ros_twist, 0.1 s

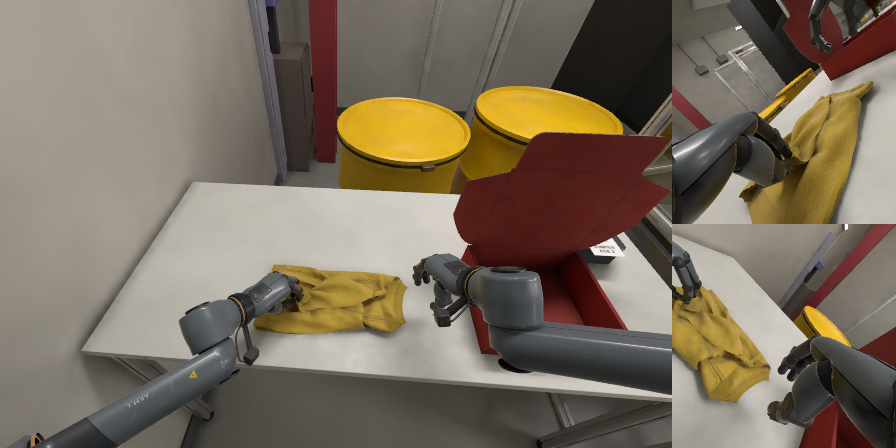R 480 -143 127, 9 3 -100, 93 36 10, 41, tips 17 18 124, 26 76 125, 6 76 125, -15 76 121. L 476 154 39, 35 -24 -90, -76 49 -43, 0, tips 17 -44 122, 24 -58 124, 6 -56 124, -13 -53 121. Base. Head 7 46. Camera 130 10 669, 69 8 -72, 12 -99 0

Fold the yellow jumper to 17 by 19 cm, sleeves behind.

right_twist: {linear: {x: 0.000, y: 0.000, z: 0.000}, angular: {x: 0.00, y: 0.00, z: 0.00}}
right_gripper: {position: 0.042}
right_thumb: {thumb_x: 0.000, thumb_y: 0.000, thumb_z: 0.000}
right_index: {index_x: 0.000, index_y: 0.000, index_z: 0.000}
right_middle: {middle_x: 0.000, middle_y: 0.000, middle_z: 0.000}
right_ring: {ring_x: 0.000, ring_y: 0.000, ring_z: 0.000}
left_twist: {linear: {x: 0.000, y: 0.007, z: 0.007}, angular: {x: 0.00, y: 0.00, z: 0.00}}
left_gripper: {position: 0.006}
left_thumb: {thumb_x: 0.000, thumb_y: 0.091, thumb_z: 0.020}
left_index: {index_x: 0.000, index_y: -0.060, index_z: 0.010}
left_middle: {middle_x: 0.000, middle_y: -0.050, middle_z: 0.010}
left_ring: {ring_x: -0.010, ring_y: -0.021, ring_z: -0.010}
cmd_vel: {linear: {x: 0.000, y: 0.000}, angular: {z: 0.00}}
head: {pan: 0.00, tilt: 0.00}
